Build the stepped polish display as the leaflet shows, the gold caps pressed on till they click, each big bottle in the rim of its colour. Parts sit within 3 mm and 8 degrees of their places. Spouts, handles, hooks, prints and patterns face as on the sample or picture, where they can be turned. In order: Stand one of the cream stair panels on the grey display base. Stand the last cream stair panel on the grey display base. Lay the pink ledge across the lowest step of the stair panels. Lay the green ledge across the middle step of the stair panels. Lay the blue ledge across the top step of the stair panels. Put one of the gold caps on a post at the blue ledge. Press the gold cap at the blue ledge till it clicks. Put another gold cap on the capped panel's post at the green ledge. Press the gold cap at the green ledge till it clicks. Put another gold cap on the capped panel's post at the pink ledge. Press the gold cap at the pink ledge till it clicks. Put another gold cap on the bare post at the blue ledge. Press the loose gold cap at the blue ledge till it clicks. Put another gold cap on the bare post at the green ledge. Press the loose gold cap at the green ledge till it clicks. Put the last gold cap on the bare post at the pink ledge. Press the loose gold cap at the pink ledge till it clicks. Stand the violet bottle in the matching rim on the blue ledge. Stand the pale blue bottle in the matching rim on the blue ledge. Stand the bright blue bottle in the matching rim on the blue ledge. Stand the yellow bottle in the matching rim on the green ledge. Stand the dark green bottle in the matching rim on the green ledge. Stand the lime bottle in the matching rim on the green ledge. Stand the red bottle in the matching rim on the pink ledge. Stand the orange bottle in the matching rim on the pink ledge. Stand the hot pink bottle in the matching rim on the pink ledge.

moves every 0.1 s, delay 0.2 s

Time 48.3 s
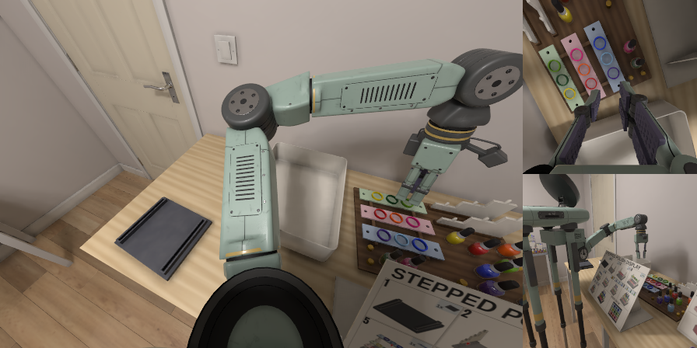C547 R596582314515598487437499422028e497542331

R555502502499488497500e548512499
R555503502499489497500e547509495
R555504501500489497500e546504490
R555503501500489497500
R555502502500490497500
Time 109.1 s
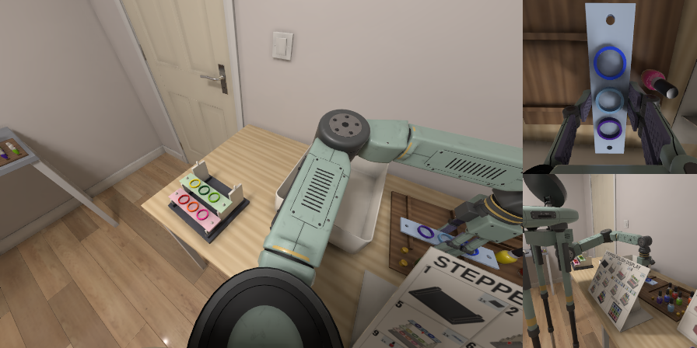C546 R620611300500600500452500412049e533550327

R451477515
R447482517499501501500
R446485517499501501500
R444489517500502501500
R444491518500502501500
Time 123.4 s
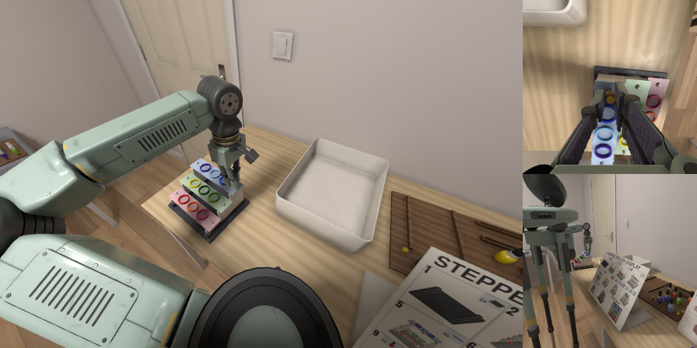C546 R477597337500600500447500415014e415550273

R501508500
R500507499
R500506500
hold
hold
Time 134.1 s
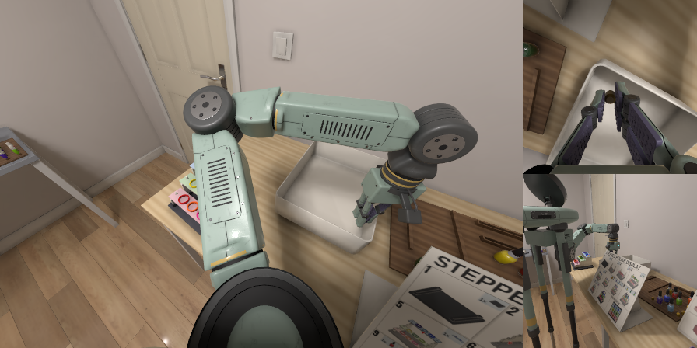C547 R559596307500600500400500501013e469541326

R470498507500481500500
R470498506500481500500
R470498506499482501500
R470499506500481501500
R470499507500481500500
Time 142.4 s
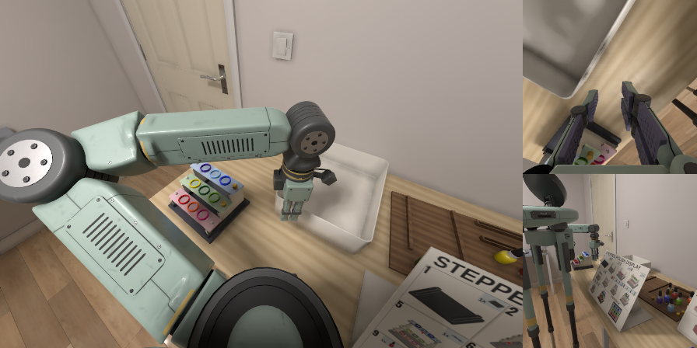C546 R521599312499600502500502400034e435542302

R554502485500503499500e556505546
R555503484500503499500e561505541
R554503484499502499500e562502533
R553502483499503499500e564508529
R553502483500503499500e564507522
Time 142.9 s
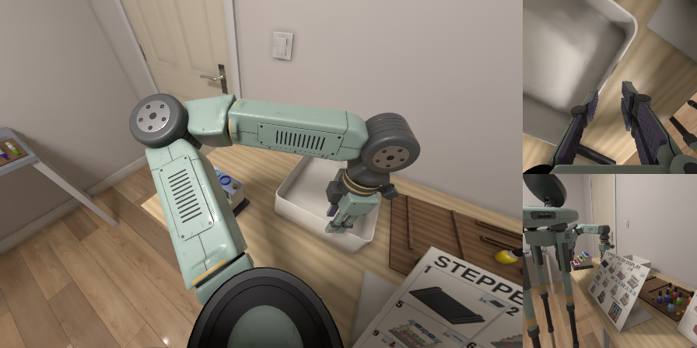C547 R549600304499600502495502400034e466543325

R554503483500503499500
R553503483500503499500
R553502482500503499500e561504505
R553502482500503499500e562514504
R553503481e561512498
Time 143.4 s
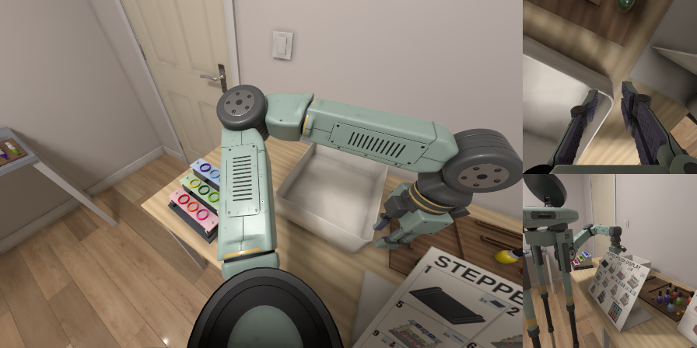C546 R580601293499600501489501401034e499544332

R553503481500502499500
R551502481500503499500
R552502481500503499500
R553502480500502499500
R553502480500502499500
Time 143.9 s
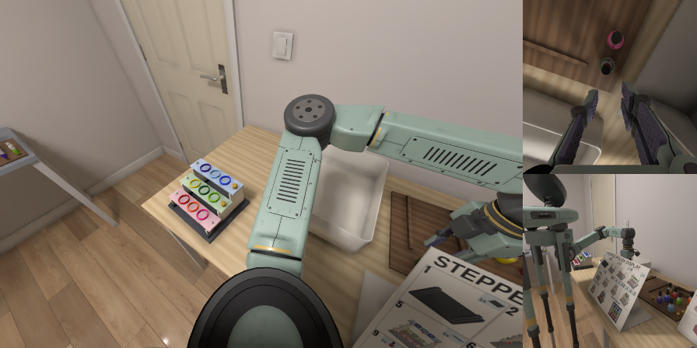C546 R605603284499600501485500401034e530547327

R552503480500502499500
R551506480500502499500
R550509480500502498500
R546515482500502498500
R541520484
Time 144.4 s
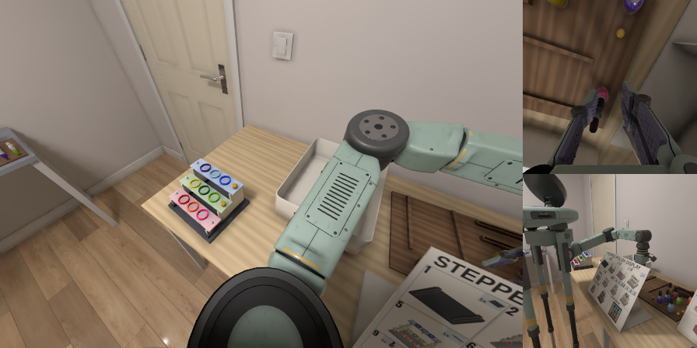C546 R632605272498600500481500402034e555550312

R530525489
R519527493500500499500
R509522499
R503515501
R501507501
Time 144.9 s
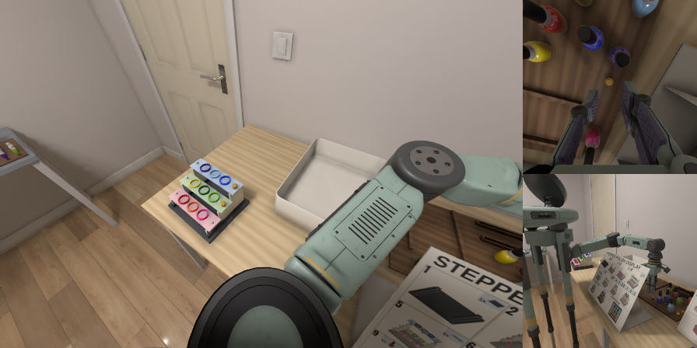C546 R648617265499600500480500402034e567557303

R500502501
hold
hold
R500506500
R500512500
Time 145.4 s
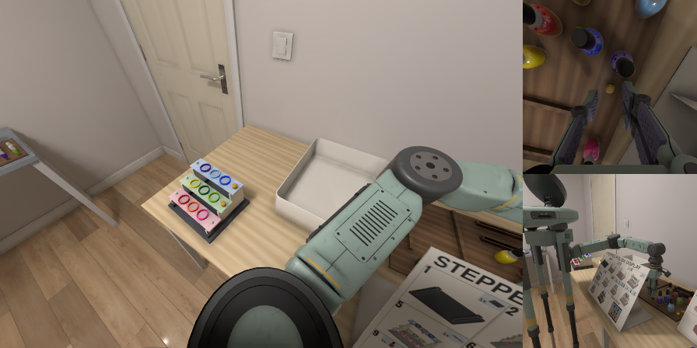C546 R649619265500600500480500402034e567558303

R500517501
R500518501
R500514500
R500509500
hold
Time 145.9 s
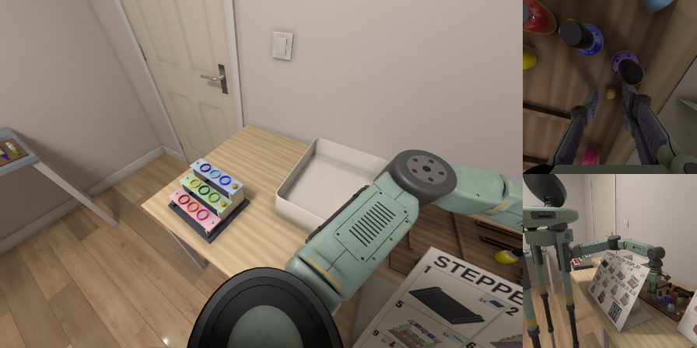C547 R649627266500600500480500402034e567562304

hold
R500500500
R500500500500500500466
hold
hold
hold
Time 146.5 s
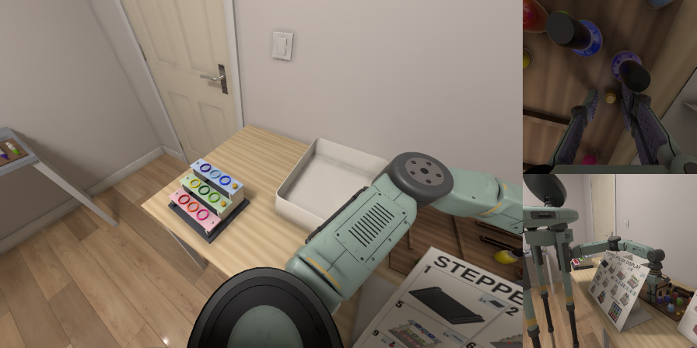C546 R649628266500600500480500402028e567562304

hold
hold
hold
hold
hold
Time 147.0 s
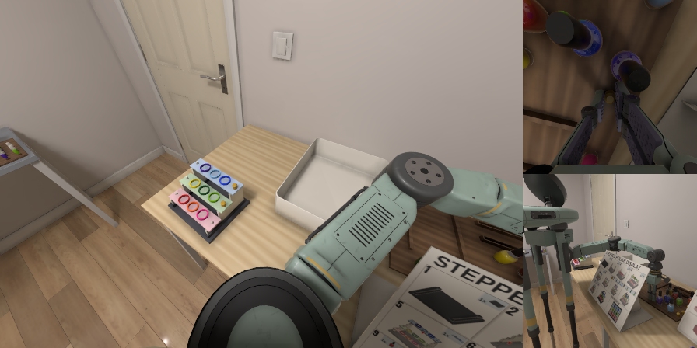C546 R649628266500600500480500402014e567562304

hold
R499493500
R498484501
R495469502
R491458503
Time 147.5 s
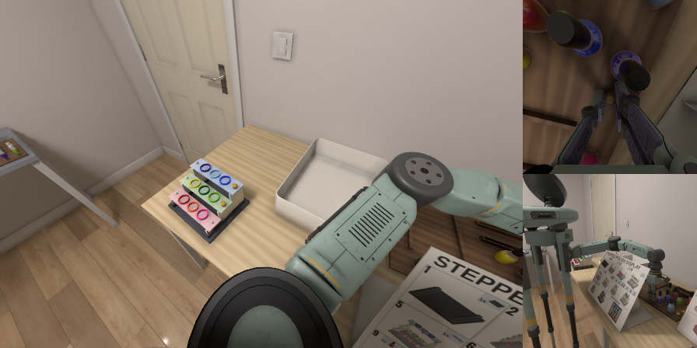C547 R649626266500600500480500402013e567561304

R482454505
R474455507
R465461510500499501500
R459466513
R454472515500498501500
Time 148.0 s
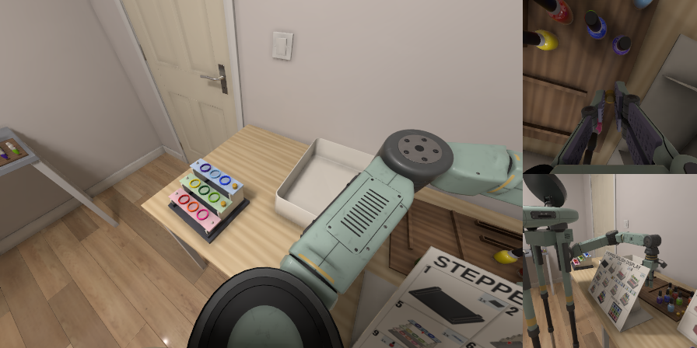C546 R640605268501600500480501402013e557548310

R451477517
R449482518499498501500e456492525
R449486518499498501500
R448491519500498501500
R448493520500498501500
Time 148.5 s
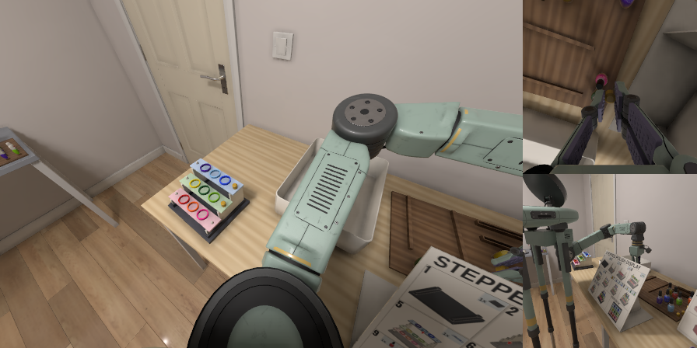C547 R612591278501600500484500401013e534542323

R447495521500497501500
R448497520499497502500
R447499521499497501500
R447500521500498501500
R447501521500498501500e444513505
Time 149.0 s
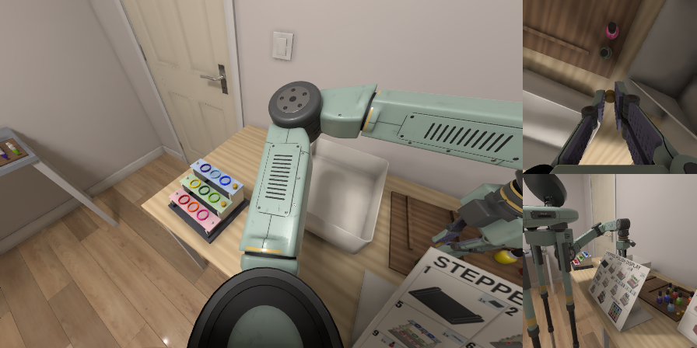C546 R587588287501600500488500401013e505542331

R447502520500497501500e444517502
R447504520499497501500
R447504520499497501500e437509489
R447505519500497501500e434502480
R447505518500497501500e436506476
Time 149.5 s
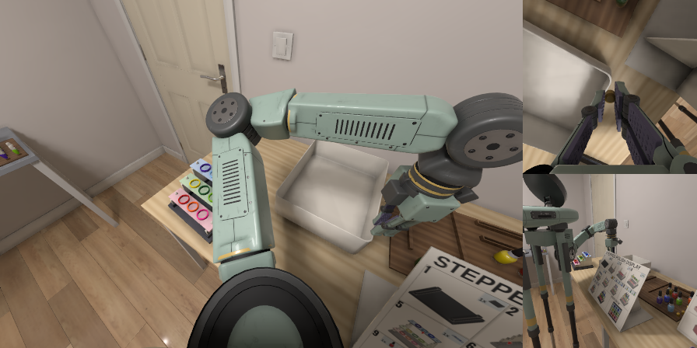C547 R559589298501600500492500400013e474548330

R446505518500497501500e435504468
R446505517e436499459
R446505515500498501500e440500454
R445505514500497501500e445503450
R445505513500497501500e450504446
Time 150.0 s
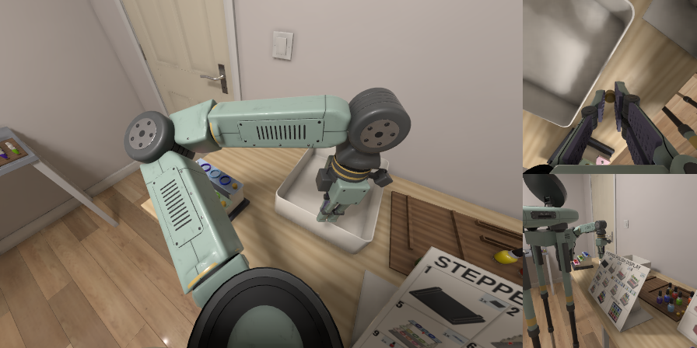C547 R531591307500600500497500400013e440550312

R445505512500497501500e456501441
R445505510e462498436
R444505509500498500500e469500435
R444505507500498500500e475498433
R444505505500498501500e481502439
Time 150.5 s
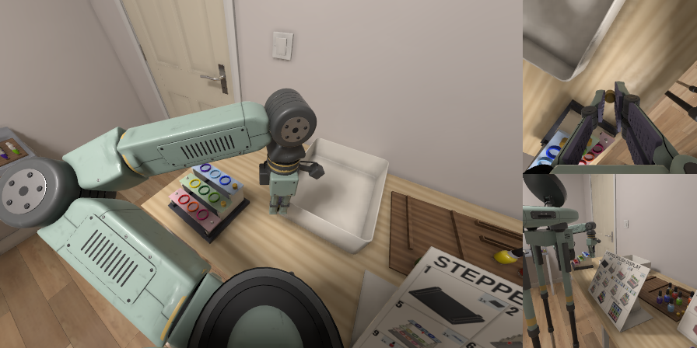C546 R502594313500600500502500400013e417552280

R445507502500498501500e488501441
R446511501500498501500e491508448
R449516499500498501500e494508451
R454522499e498505457
R466526498
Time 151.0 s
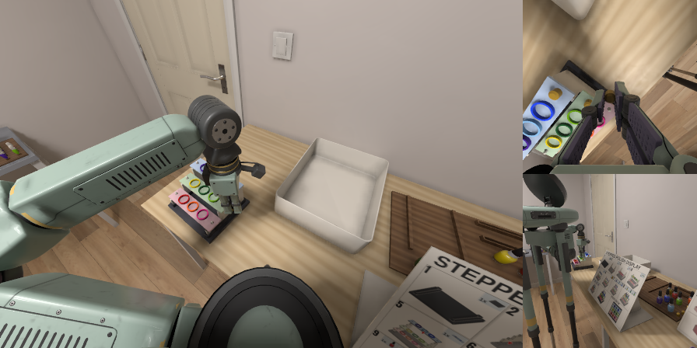C546 R470600315501600500506500400013e410555249

R478527498
R490522500
R497515500
R500507500
hold
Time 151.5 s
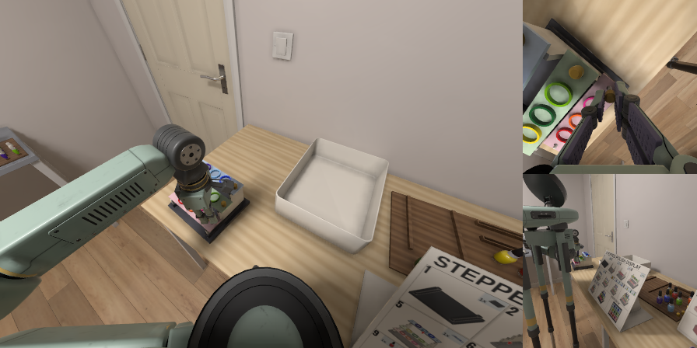C547 R459611314500600500506500400013e409560240

hold
R501503500
R501506500
R500507500
R500507500
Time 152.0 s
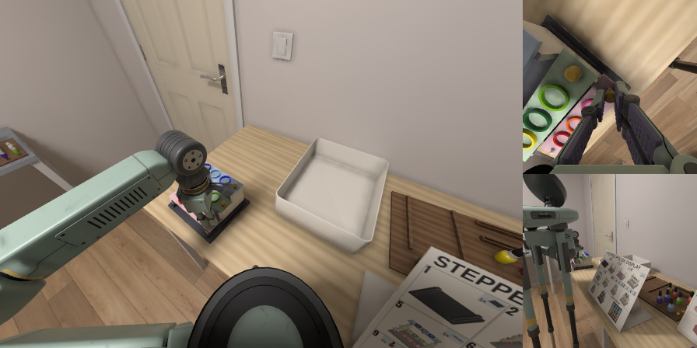C546 R460613314500600500506500400013e409561240

R500507500
R500506500
R500504500
hold
hold
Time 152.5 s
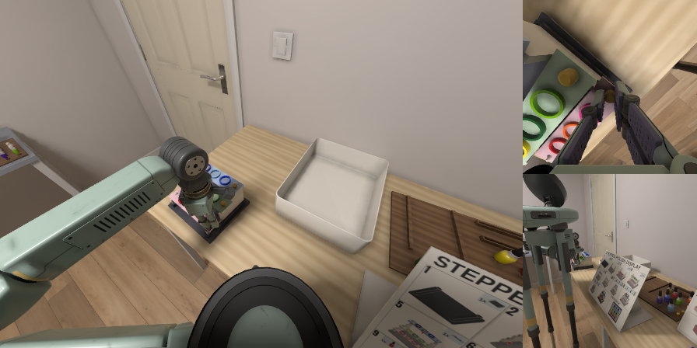C546 R460616315500600500506500400013e409563240

R500501500500500500510
R500501500500500500507
hold
hold
hold
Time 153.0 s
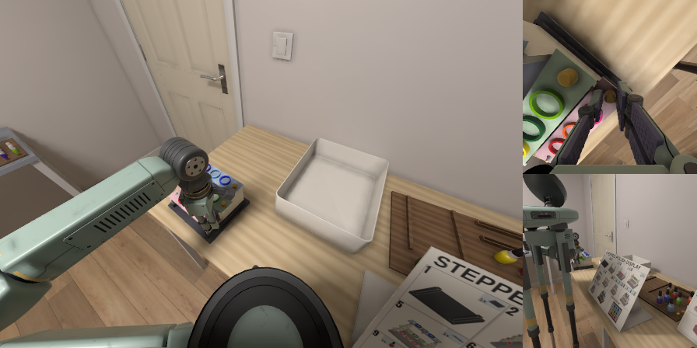C547 R460617314500600500506500400020e409563240

R500495500
R500488500
R500488498
R500493495
R500498495
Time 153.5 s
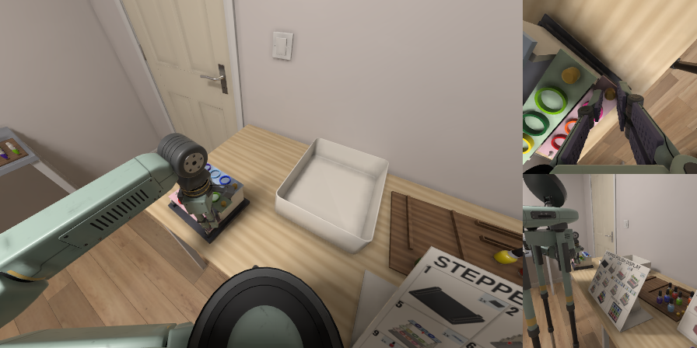C546 R460613314500600500506500400020e409561240

hold
hold
R500500500500500500479
hold
hold
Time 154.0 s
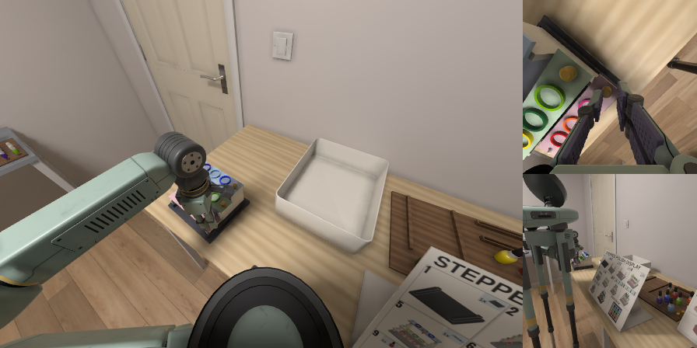C547 R460613313500600500506500400019e409561238

hold
hold
hold
R500501500
R500503500
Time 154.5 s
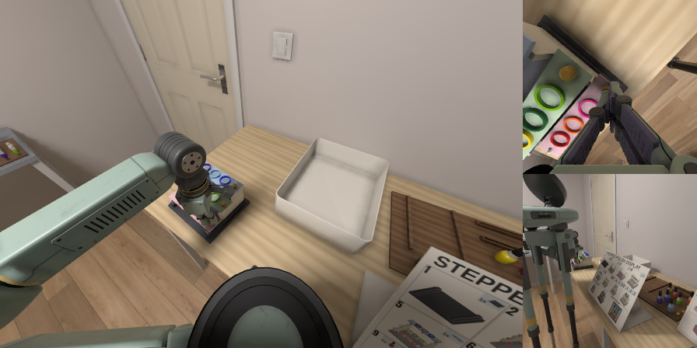C546 R460612313500600500506500400000e409561238

R500506500
R501510500
R501512500
R500516500
R500518501
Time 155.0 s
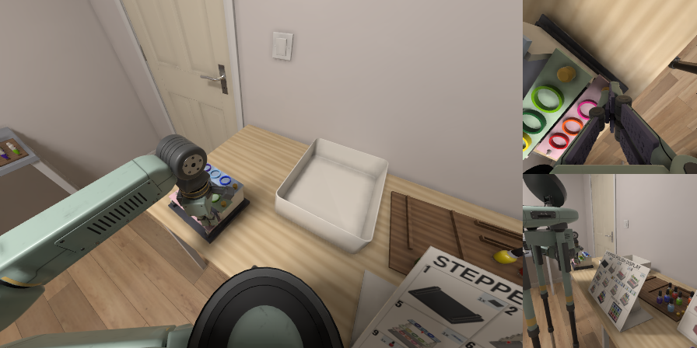C546 R460614313500600501506501400000e409562239

R500519500
hold
hold
R500512500499500500500
R501503500500500500500
R504490500
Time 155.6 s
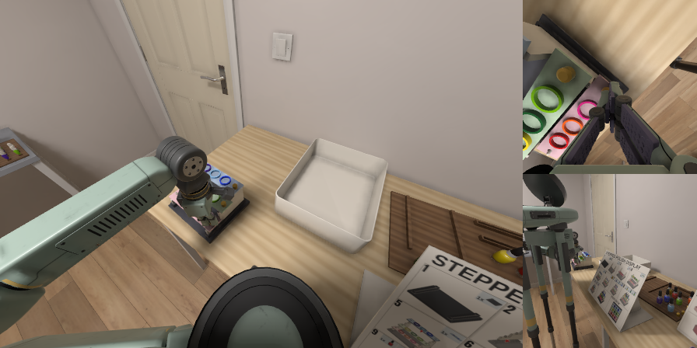C546 R459614314499600502506502400000e409562239

R511476500
R524470501500499500500
R538475501499497500523
R548485501499494500500
R553491501499492499500
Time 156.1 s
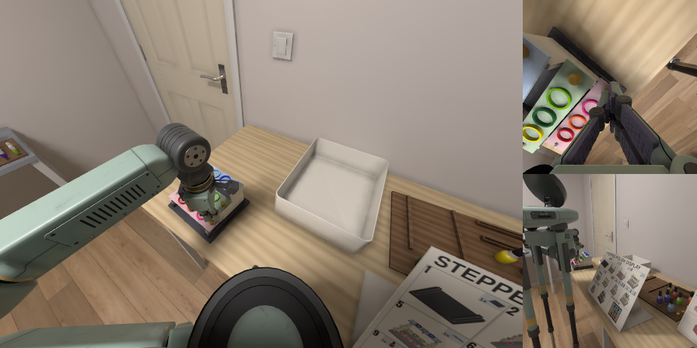C546 R469604313499600502508502400000e410554245

R556496500498490499500
R555498500498489499500e515482555
R556499501498488498500e516495562
R556499501498487498500e520501565
R555500501498487498500e526502564
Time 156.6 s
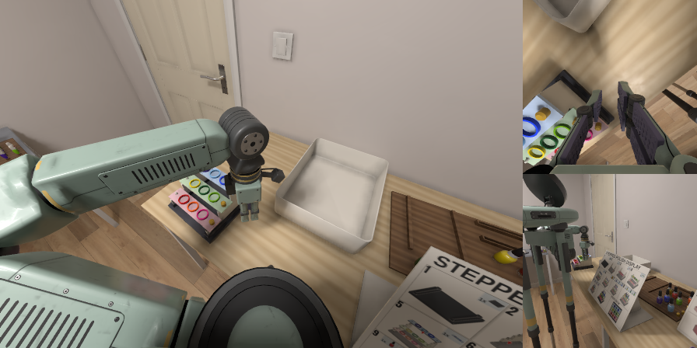C546 R494601313499600499524499403023e418542272

R556499501498487498500e532505564
R555499501498487498500e536504558
R555499501498486498500e540507555
R556499501499485498500e544503549
R555499501499485498500e545505544
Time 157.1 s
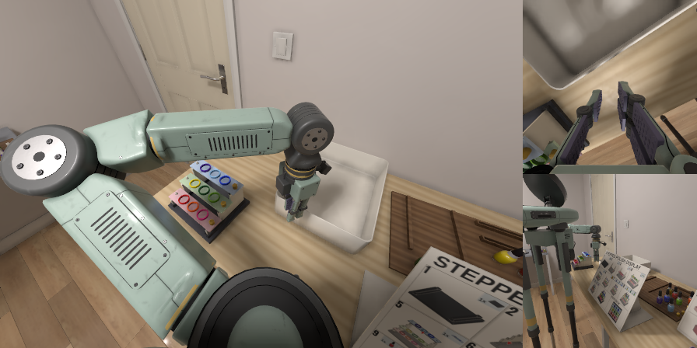C546 R524600314502600495546495411023e436543305

R554499500499486498500e546504538
R555499501498486497500e548509535
R555499501498486497500e548504528
R555499501499486498500e549500523
R554499501500486498500e550506521
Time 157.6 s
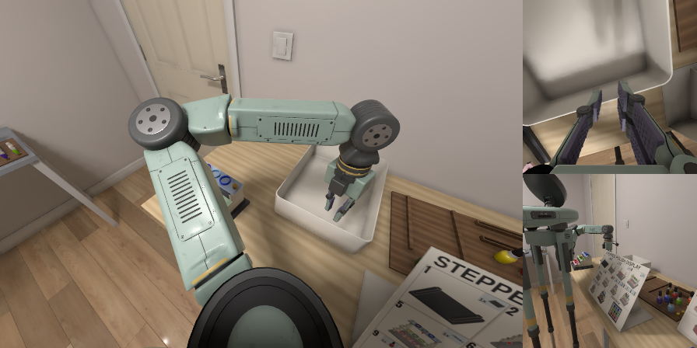C546 R553600314506600493567491427023e462545325

R554499502500486497500e549507517
R554499502499487497500
R556498502499488497500
R556498502500488497500
R555499502500489498500
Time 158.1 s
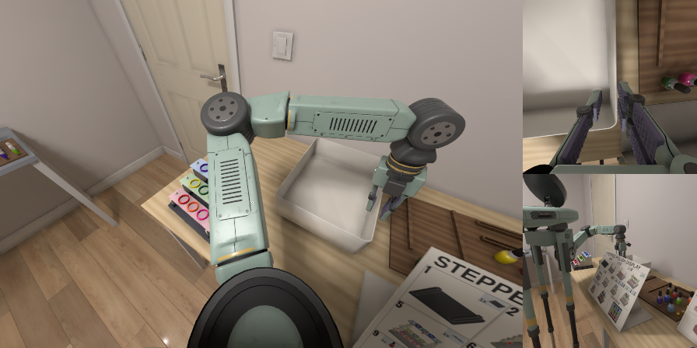C546 R585599314511599493584487447023e489545332

R553499502500490498500
R552499502500491498500
R545499503500494498500
R535499502501497498500
R524499502
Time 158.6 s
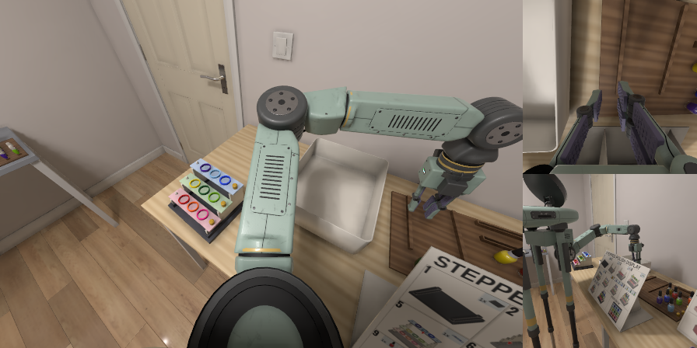C546 R612599314514599494591485462023e514544330

R514499502
R506500502
hold
hold
hold
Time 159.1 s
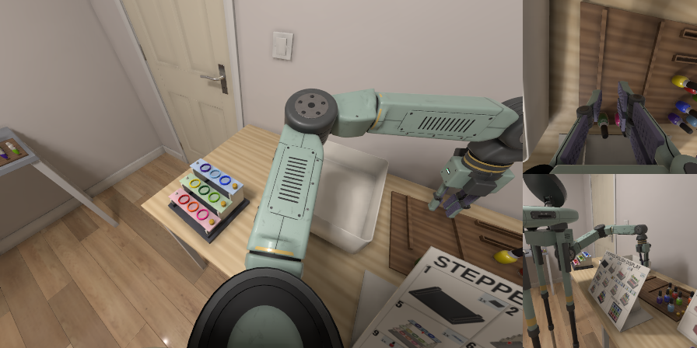C547 R619598314515599495592484463023e521544329

B502501497
B506504487
B512508473
B518511460
B523514449
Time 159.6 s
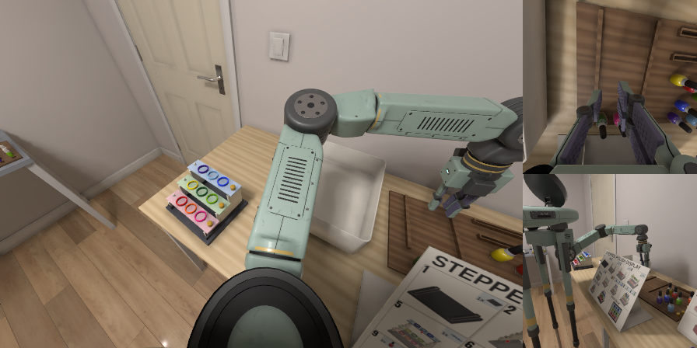C546 R619598315515599495591484463023e519544329

B528517438
B531519431
B533520428
B534520425
B533520428
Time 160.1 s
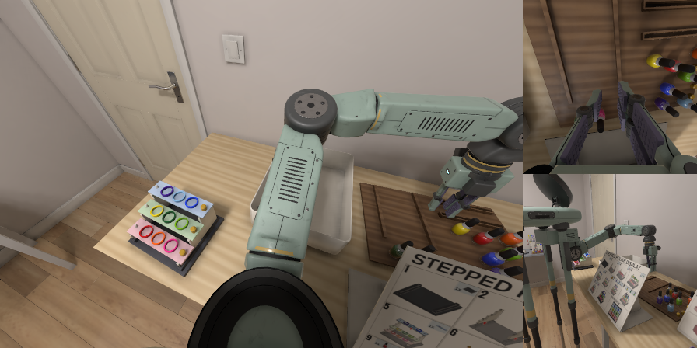C546 R619598315515599495591484463023e521544329

B531518434
B528516440
B523514449
B517511461
B511507475
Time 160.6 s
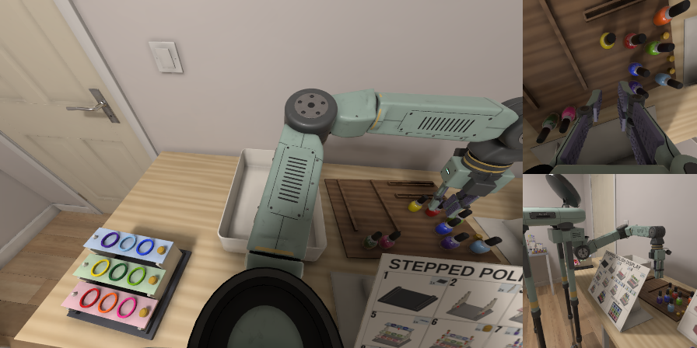C547 R619599314515599495591484463023e519544328

B505503489
hold
hold
R507501500 B500500500
R517504501500499500500
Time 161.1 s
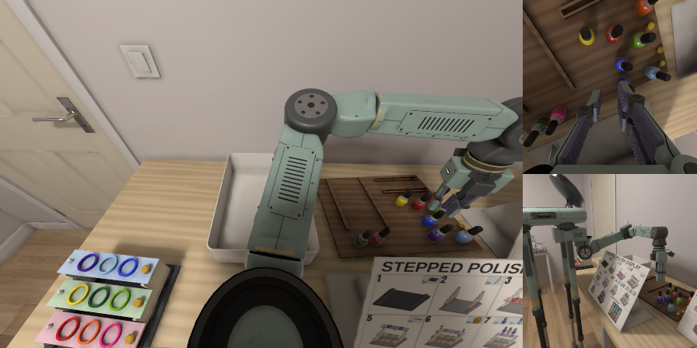C546 R619598315515599495591484463023e521544329

R533507501500495499500
R544508501499491498500
R550511500499486498500
R552513501500483497500
R552518501500484497500
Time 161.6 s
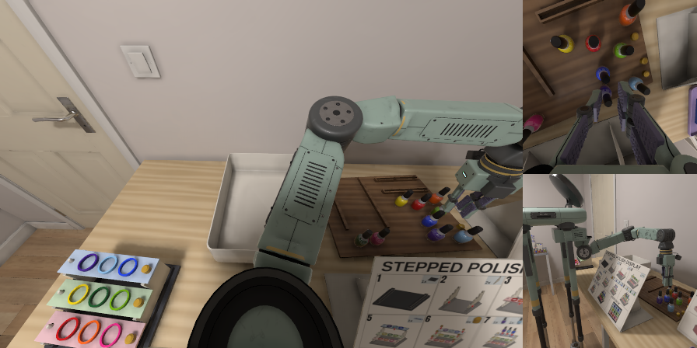C547 R640603315517598496596482478023e536547324

R548523501500487497500
R537528501
R524528501
R512522501
R504515501500499499500
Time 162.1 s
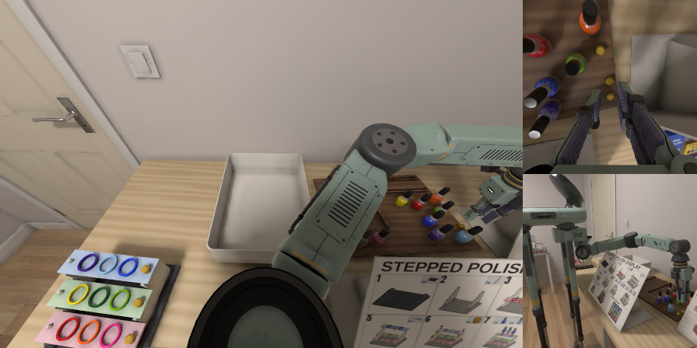C546 R658614315520598499598480492023e555556314

R501507501
hold
R500500500
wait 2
R500500500
R500503500
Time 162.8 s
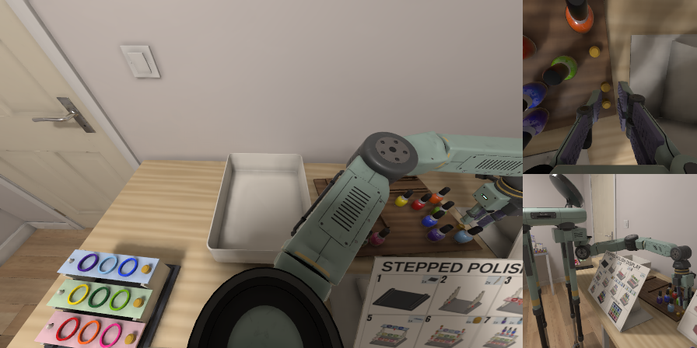C546 R659618315521598499598479493023e556558315

R500509500
R500515501
R500518501
R500517500
R500513500
R500507500
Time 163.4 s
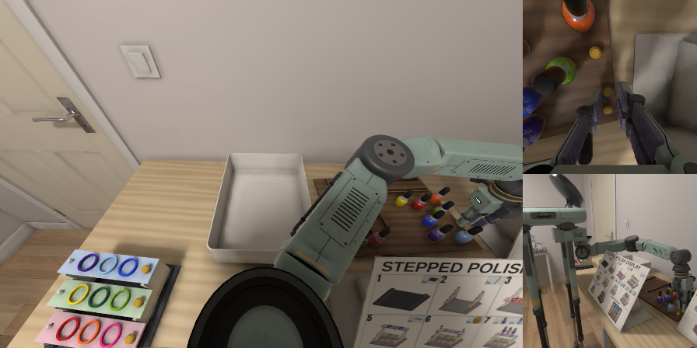C546 R659625316521598499598479493023e556562315

hold
hold
R500500500500500500477
hold
hold
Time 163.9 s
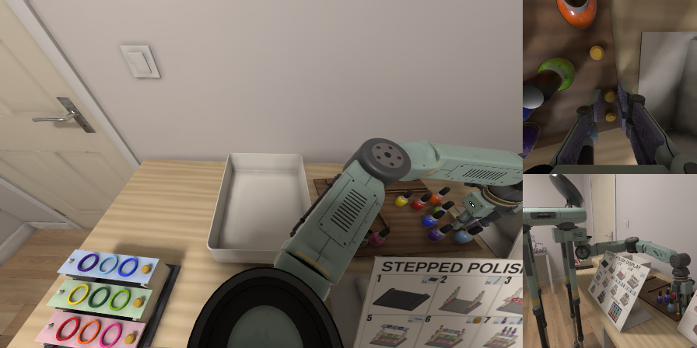C546 R659627316521598499598479493023e556563315

hold
hold
hold
hold
hold
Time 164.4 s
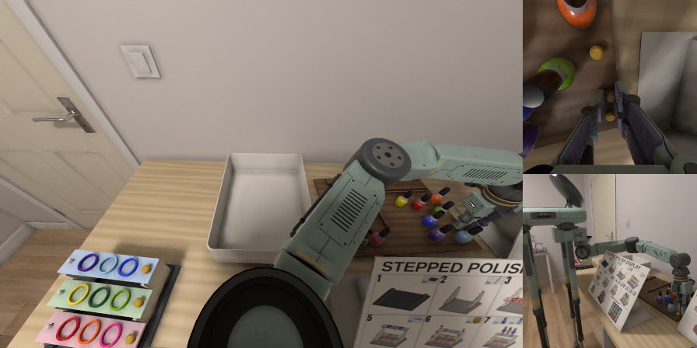C546 R659627316521598499598479493014e556562315

hold
hold
R500493500
R498483500
R494467500
R487457500
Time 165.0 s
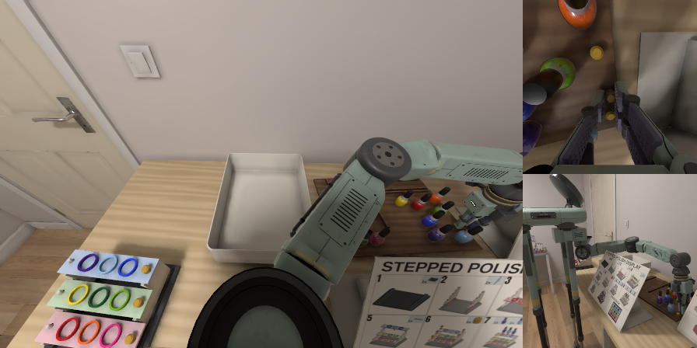C547 R659623316521598499598479493013e556561315

R474456499500502500500
R462462499500503501500
R452472500500505501500
R446482500499507502500
R443492499499509502500
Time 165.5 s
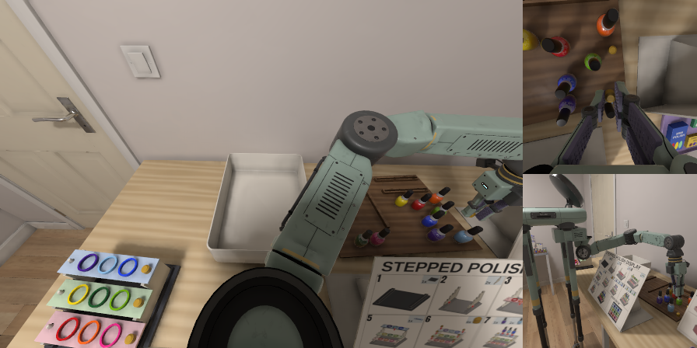C546 R644604315521598499597479488013e541548322

R443496499499510502500
R443499499499510502500e450499515
R442499499500511503500e450512516
R441500500500512503500e450515514
R441500500500512502500e449510509
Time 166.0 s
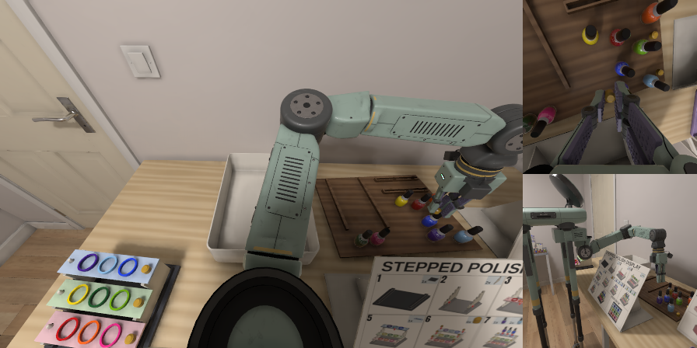C546 R614601315518598496594481472013e513546331

R442499499500512502500e449504503
R442499499500512503500e449505500
R443499500500513503500
R441499499500514502500
R443499499500513502500
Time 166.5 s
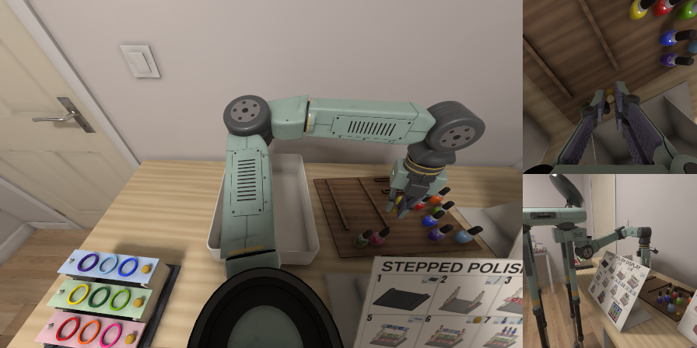C547 R583600315514599494586485451013e485549333

R441499499500514502500
R443499499500514502500e449505482
R442500500500514502500e449506478
R442499500501514503500e450512477
R443499499501513502500e453519475
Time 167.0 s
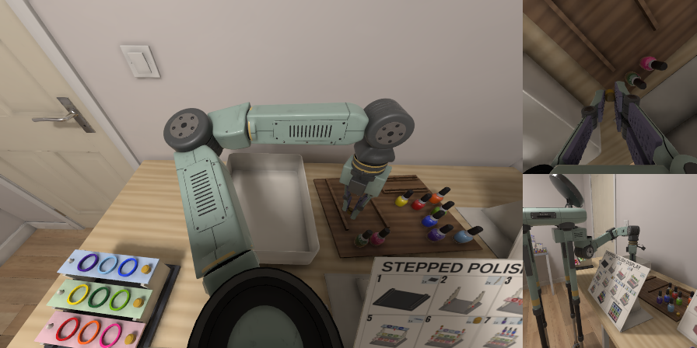C546 R552600315510599492572487432013e457553325

R443499499500513502500
R442499500500514502500e455511464
R441499500501514502500e452495451
R442499500501513502500e454489444
R442498500501513502500e459486438
